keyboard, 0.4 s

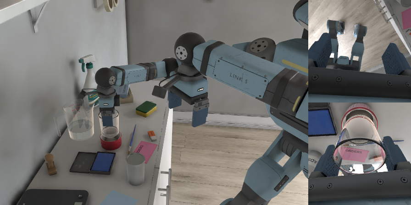R -180 662 1023, 0 100 0, -3 0 100, 78. L 86 424 683, 0 100 0, -52 0 85, 94. Camera 1650, 0 50 86, 100 0 0

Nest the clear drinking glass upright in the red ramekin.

R> d1 f11 w1 x2
